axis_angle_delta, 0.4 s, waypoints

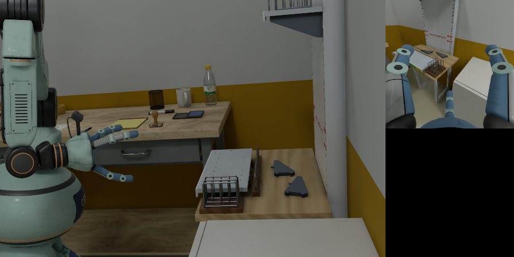R 231 -246 1032, 95 29 -7, 24 -87 -44, 142, tips 0 -82 147, 71 41 147, -71 41 147. Base. Camera 286 -1424 1337, 10 97 -23, 99 -12 -9

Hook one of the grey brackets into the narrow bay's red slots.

position: 0.0 0.1 0.0; rotation: -0.88 -0.02 -0.47 0.1
base: 3.0 6.9 -3.1
